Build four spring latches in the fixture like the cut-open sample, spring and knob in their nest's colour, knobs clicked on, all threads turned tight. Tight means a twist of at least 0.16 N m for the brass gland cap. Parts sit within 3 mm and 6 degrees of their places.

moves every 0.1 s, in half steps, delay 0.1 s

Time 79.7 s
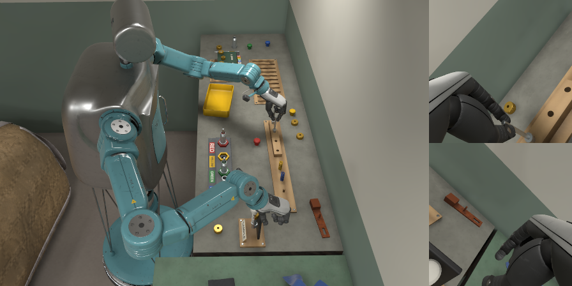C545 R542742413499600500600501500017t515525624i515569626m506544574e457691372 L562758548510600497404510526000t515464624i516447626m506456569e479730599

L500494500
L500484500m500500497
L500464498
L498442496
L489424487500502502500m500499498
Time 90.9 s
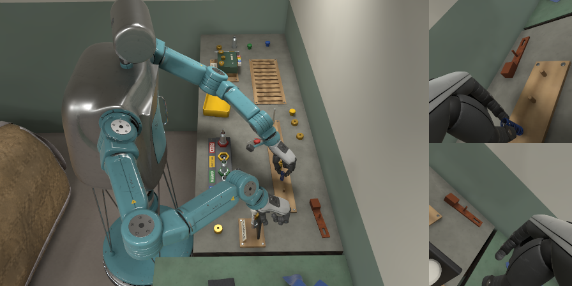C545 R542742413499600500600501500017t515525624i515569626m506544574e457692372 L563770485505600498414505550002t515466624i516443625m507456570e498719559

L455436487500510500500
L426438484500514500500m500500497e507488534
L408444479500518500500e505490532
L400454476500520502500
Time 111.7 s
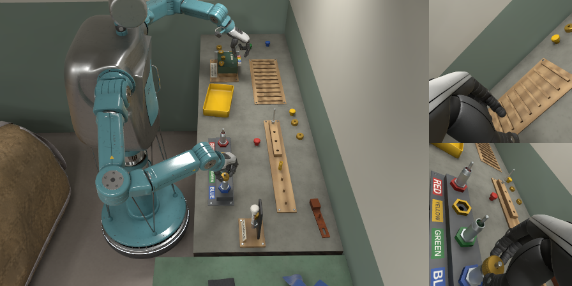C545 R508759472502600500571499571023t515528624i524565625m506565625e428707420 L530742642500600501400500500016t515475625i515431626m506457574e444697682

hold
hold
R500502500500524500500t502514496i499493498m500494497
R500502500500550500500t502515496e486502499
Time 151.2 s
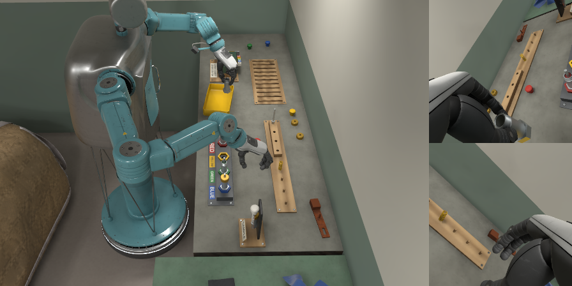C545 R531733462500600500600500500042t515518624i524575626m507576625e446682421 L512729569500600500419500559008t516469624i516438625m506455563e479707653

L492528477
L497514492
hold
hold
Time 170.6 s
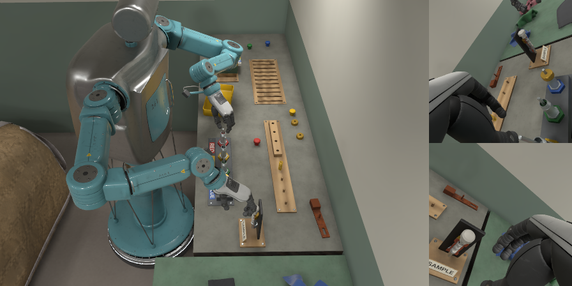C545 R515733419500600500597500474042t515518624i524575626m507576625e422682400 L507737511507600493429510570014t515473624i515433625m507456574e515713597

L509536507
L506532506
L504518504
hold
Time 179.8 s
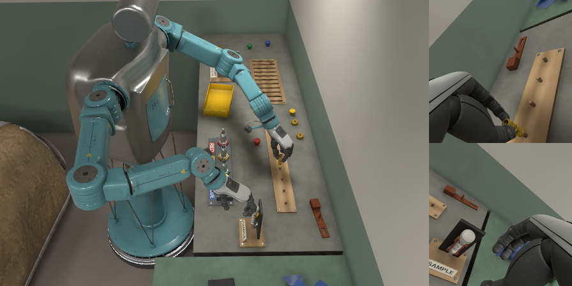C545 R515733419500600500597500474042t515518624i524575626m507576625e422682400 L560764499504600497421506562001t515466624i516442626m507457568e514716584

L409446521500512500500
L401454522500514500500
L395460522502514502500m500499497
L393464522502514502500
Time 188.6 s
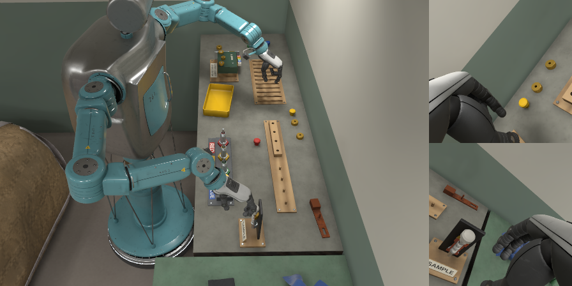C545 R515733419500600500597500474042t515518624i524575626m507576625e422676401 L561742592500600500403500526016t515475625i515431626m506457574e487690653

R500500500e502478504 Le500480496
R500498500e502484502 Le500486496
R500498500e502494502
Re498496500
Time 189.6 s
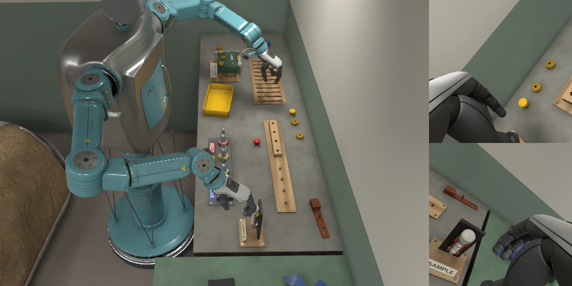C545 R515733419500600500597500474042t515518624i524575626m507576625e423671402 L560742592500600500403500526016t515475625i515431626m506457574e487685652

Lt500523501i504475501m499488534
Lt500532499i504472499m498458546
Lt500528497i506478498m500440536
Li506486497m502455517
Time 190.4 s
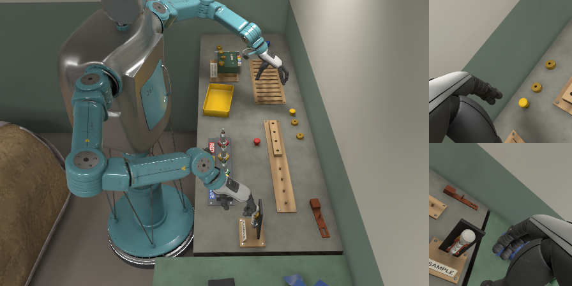C545 R515733419500600500597500474042t515518624i524575626m507576625e423671402 L560742592500600500403500526096t515512623i524397625m506395625e487685652

hold
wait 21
Le498514498
Le494528496
Le493536492
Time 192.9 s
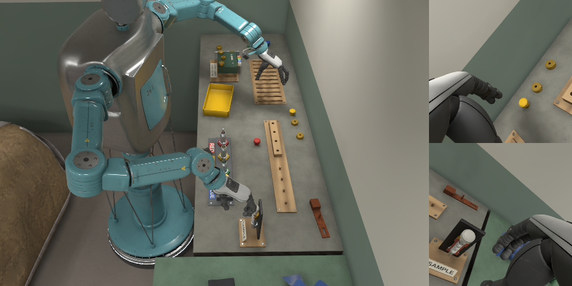C545 R515733419500600500597500474042t515518624i524575626m507576625e423671402 L561742592500600500403500526096t515512623i524397625m506393625e487686652

Le493538491
Le493542489
Le491544487
Le491546485
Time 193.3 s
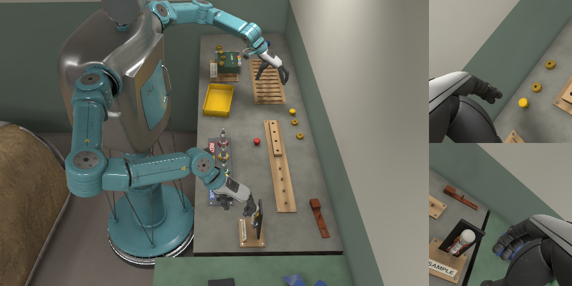C545 R515733419500600500597500474042t515518624i524575626m507576625e423671402 L560742592500600500403500526096t515512623i524396625m506393625e485694650

Le490550481
Le490554475
Le490554471
Le492548471
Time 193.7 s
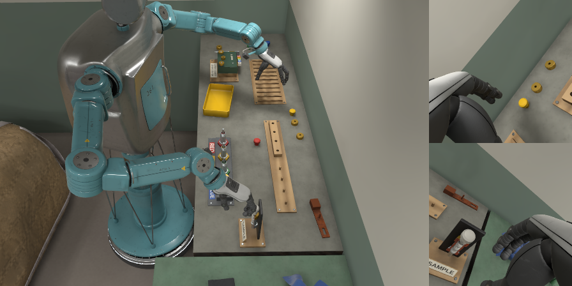C545 R515733419500600500597500474042t515518624i524575626m507576625e423671402 L560742592500600500403500526096t515512623i524396625m506393625e483704647

L500502500
hold
hold
hold
hold
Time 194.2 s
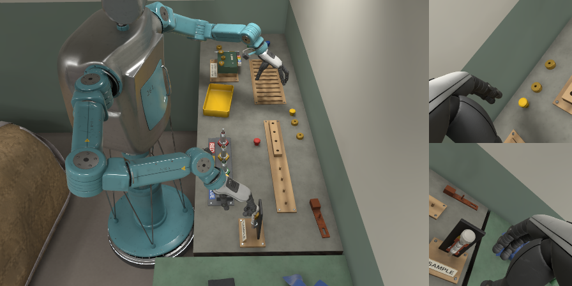C545 R515733419500600500597500474042t515518624i524575626m507576625e423671402 L560742592500600500403500526096t515512623i524396625m506393625e481710643

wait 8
L498500502t500498501i500501500m500501500
L491500519500494500500t500488502i500506501m500506500
L483502541500488500500t500483501i500511500m500512500
L473504568500484502500m500512500
L465506585500478502500t500490500m500512500
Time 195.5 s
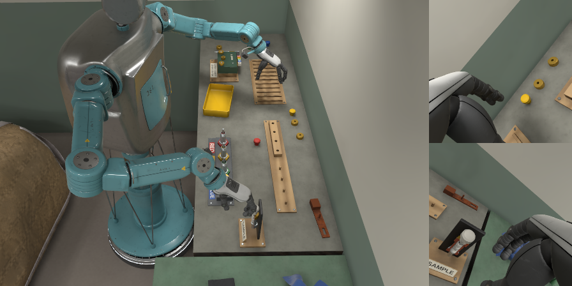C545 R515733419500600500597500474042t515518624i524575626m507576625e423671402 L559742596500600500402500522085t515502625i523404627m506399625e479709646

L460506597500476500500t500490500i500506499m500512500e434460557
L458506602500474500500i500511500m500512500e430456554
L458504602502474500500i500512500m500512500e427460546
L458506600502474500500t500496500i500510500m500505500e430480530
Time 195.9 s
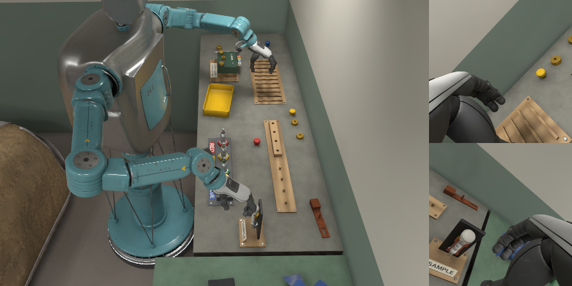C545 R515733419500600500597500474042t515518624i524575626m507576625e423671402 L550743618500600500400500503057t515488624i524416626m506417625e462699659

L458508600500474502500i500505500m500505500
L456508602500474502500t500497500
L456506604502474502500t500499500i500501500m500502500
L456506606502472500500t500495499i500504499m500503499
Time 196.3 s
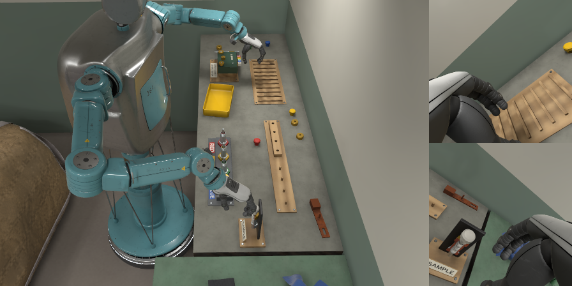C545 R515733419500600500597500474042t515518624i524575626m507576625e423671402 L541745639500600499401500485047t515485624i524423625m506423625e447702661

L456506604502472500500t500499500i500501500m500501500
L456508602502474502500t500499500i500499500m501500500
L458508602502474502500m500499500
L458506602500474500500i500499500m500499500
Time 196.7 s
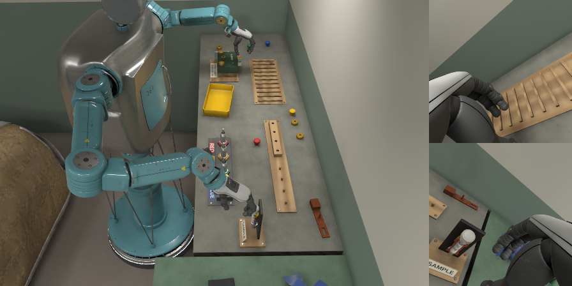C545 R515733419500600500597500474042t515518624i524575626m507576625e423671402 L534746658500600500405500468044t515483624i524424625m506424625e438705659

L458506602500474500500e469502494
L458506602502474500500e476496498
L460506601502474500500
L458506602502474500500
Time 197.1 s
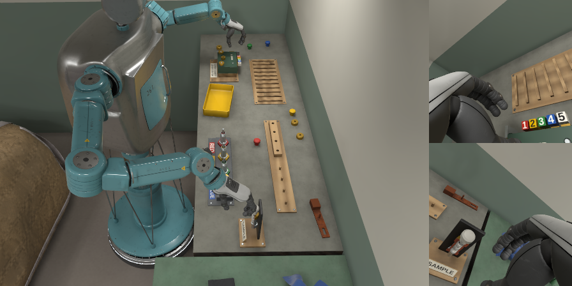C545 R515733419500600500597500474042t515518624i524575626m507576625e423671402 L525747679500600500413500451045t515483624i524423625m506423625e432706658

L458506602502474502500
L458508600502474502500
L460514599500474500500
L460524597500474500500
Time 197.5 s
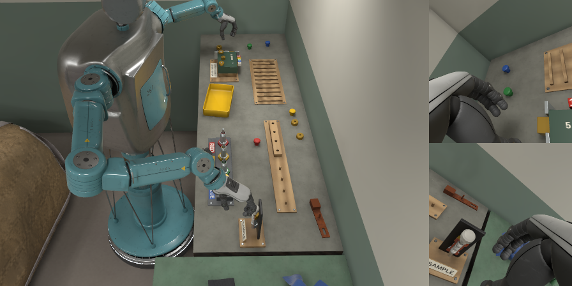C545 R515733419500600500597500474042t515518624i524575626m507576625e423671402 L516748700499600500423500436045t515483624i524423625m506423625e430706658

L463540591502476500500
L466558581502478500500
L475574562502484500500
L483582543502490500500
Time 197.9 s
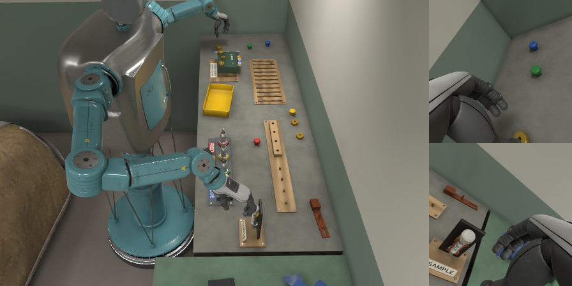C545 R515733419500600500597500474042t515518624i524575626m507576625e423671402 L508756719500600500436500424045t515483624i524423625m506423625e434706658

L492572523502494500500
L497554510
L500528502
L500510500
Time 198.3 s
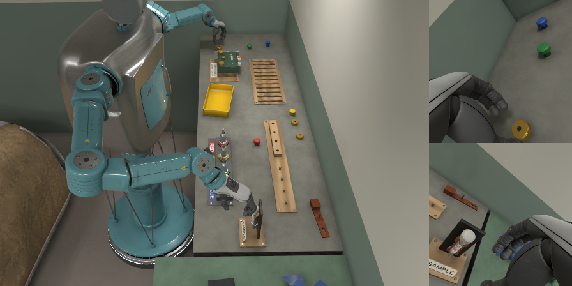C545 R515733419500600500597500474042t515518624i524575626m507576625e423671402 L506770725500600500440500420045t515483624i524423625m506423625e440709657

hold
hold
hold
L502516500t500495500i500505500m500505500
L504532500
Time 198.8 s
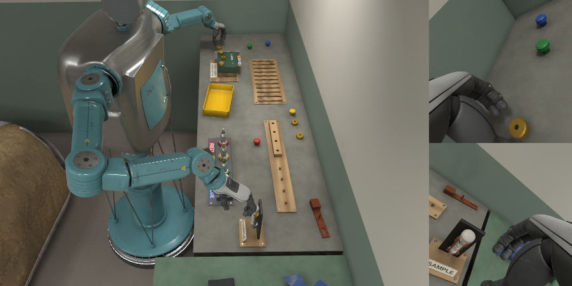C545 R515733419500600500597500474042t515518624i524575626m507576625e423671402 L506772726500600500440500420045t515483624i524423625m506423625e440710657

L504538500t500495500i500505500m500505500
L502534502t500496500i500505500m500505500
L500522502t500496500i500505500m500505500
L500508500t500496500i500505500m500505500
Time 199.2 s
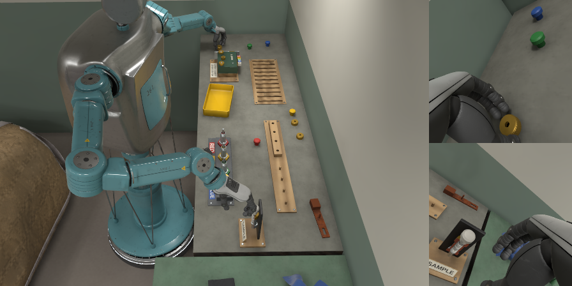C545 R515733419500600500597500474042t515518624i524575626m507576625e423671402 L506779726500600500440500420034t515478624i524429625m506429625e444712656

Lt500496500i500505500m500505500
Lt500496500i500505500m500505500
L500500500t499500500i500501500m500505500
Lt500496499i500501499m500501499
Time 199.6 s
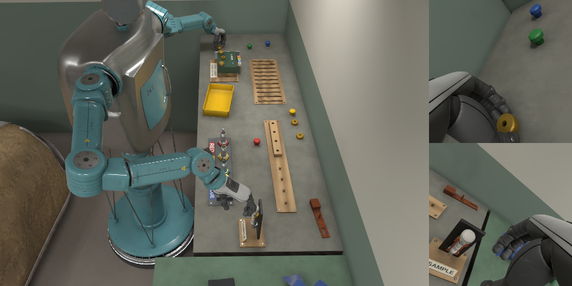C545 R515733419500600500597500474042t515518624i524575626m507576625e423671402 L506780726500600500440500420025t515475625i524434626m506435626e444712655

Lt500491498i500503499m500502499
Lt501490498
Lm500503499
L500488500i499505499m500504498
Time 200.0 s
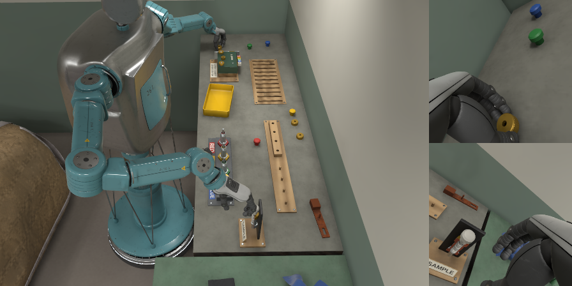C545 R515733419500600500597500474042t515518624i524575626m507576625e423671402 L506780726500600500440500420024t515473624i524435625m506435625e444712655

L500468500t500492498m500505498
L502438496498502500500t500491498e469476514
L503412488498504500500
L508400473500506500500t500490498i499505499
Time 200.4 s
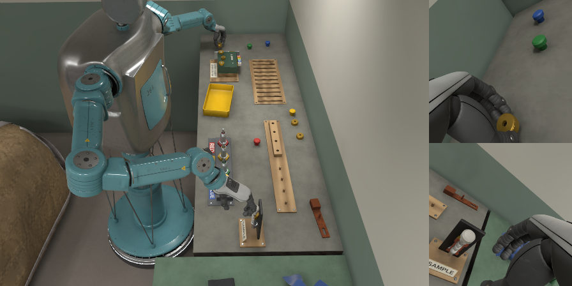C545 R515733419500600500597500474042t515518624i524575626m507576625e423671402 L506773725500600500439500420023t516473624i524435625m506435625e441710657

L511400455500510500500t501488497i499506498m500505498
L515412435500516500500
L519430416500522500500m500506498
L522452402498526500500
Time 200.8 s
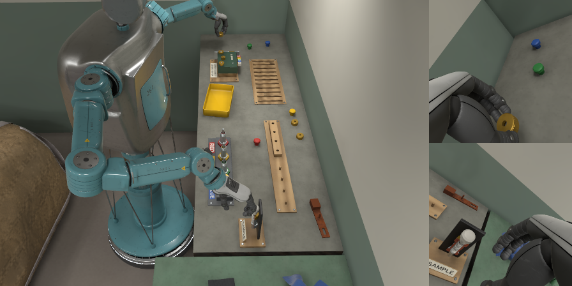C545 R515733419500600500597500474042t515518624i524575626m507576625e423671402 L509751714500600501432501426023t516473624i524435625m506435625e430705658

L526470394498528500500
L527482390498530500500e479502494
L527490388498530500500e486502495
L525496388498530500500e492502497
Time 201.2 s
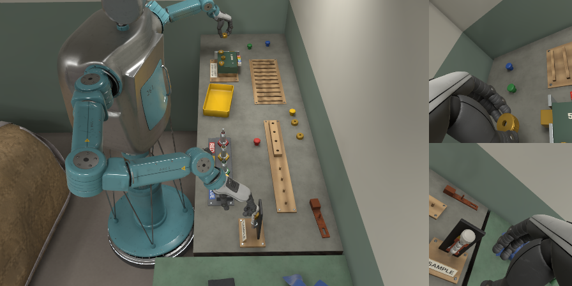C545 R515733419500600500597500474042t515518624i524575626m507576625e423671402 L514745695500600501421500439023t516473624i524435625m506435625e426706657

L525498388498528500500
L525496388498528500500
L525494386498530500500
L523494386500530500500
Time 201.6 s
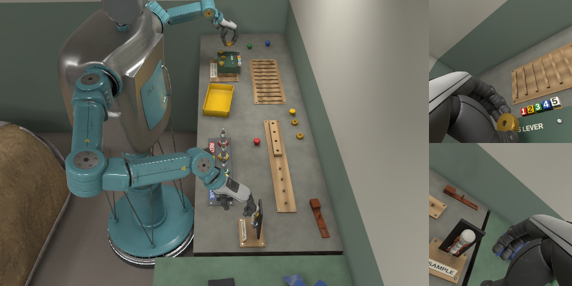C545 R515733419500600500597500474042t515518624i524575626m507576625e423671402 L519744672500600500410500456023t516473624i524435625m506435625e425707656

L521494386500528500500
L517494388498528500500e525494508
L515494386498528500500e531490512
L513494387498528500500
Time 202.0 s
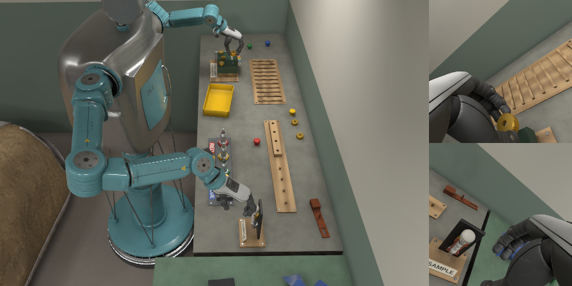C545 R515733419500600500597500474042t515518624i524575626m507576625e423671402 L523743649500600501403500476023t516473624i524435625m506435625e429707657

L513494387498528500500
L511494387498528500500
L509494385498528500500
L505494385498528500500
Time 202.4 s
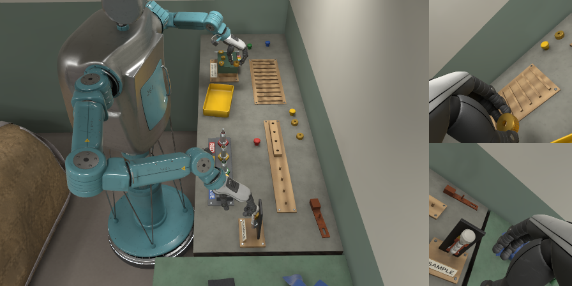C545 R515733419500600500597500474042t515518624i524575626m507576625e423671402 L525742622500600500400500498023t516473624i524435625m506435625e442704660

L503494385498528500500
L503494385498528500500
L501494386498526500500
L499494388500526500500
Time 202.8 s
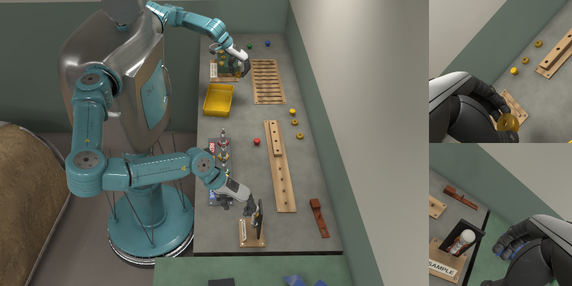C545 R515733419500600500597500474042t515518624i524575626m507576625e423671402 L526741601499600500401499516023t516473624i524435625m507435625e455701661

L497494386498526500500
L495494382498526500500
L495494382498528500500
L495492382500528498500
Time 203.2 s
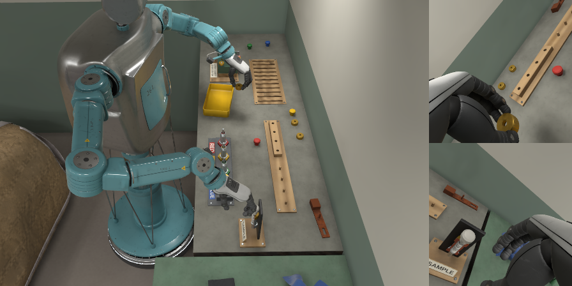C545 R515733419500600500597500474042t515518624i524575626m507576625e423671402 L525740578499600500406499533023t516473624i524435625m506435625e471711649

L495494384500526500500
L493494386498526500500
L493496386498526500500
L493498388498526500500
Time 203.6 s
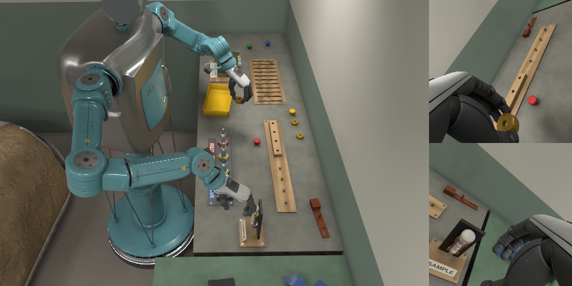C545 R515733419500600500597500474042t515518624i524575626m507576625e423671402 L524739553500600500414499551023t516473624i524435625m506435625e484721629

L495502390500524500500
L495508408500520500500
L497514434498516500500
L497514462
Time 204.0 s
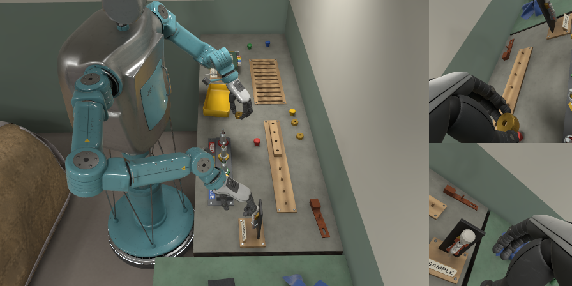C545 R515733419500600500597500474042t515518624i524575626m507576625e423671402 L522740530499600501425499566023t516473624i524435625m506436625e492724608

L499508486498504498500
L500502496
hold
hold
